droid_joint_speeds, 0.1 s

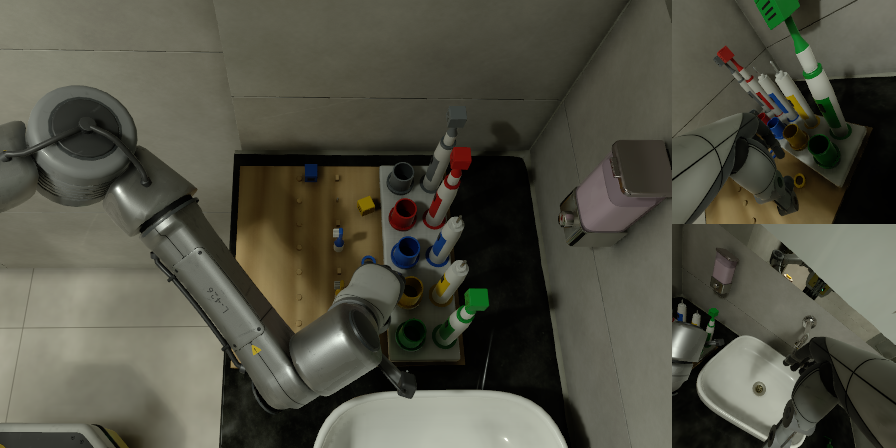R joints 92 31 -60 91 -120 95 -106, 619 61 388, 0 0 -100, 100 0 0, 104, tips 9 -10 133, 25 112 135, 7 113 135, -11 113 131. L joints 55 48 -75 85 38 -87 120, 718 359 71, 0 0 -100, -44 -90 0, 16, tips 16 -28 122, 18 -73 124, 7 -47 81, -11 -44 72. Torso joints 847. Camera 622 135 926, 4 39 -92, 100 0 5

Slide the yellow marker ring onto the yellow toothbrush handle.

[0.00, 0.00, 0.00, 0.00, 0.00, 0.00, 0.00, 0.00, 0.000, 0.000, 0.000, 0.000, 0.000, 0.000, 0.000, 0.000, 0.000, 0.000, 0.000, 0.000, -0.06, -0.16, 0.04, -0.23, 0.03, -0.07, 0.17, 0.85, 0.000, 0.000, 0.000, 0.000, 0.000, 0.000, 0.000, 0.000, 0.000, 0.000, 0.000, 0.000, 0.000]
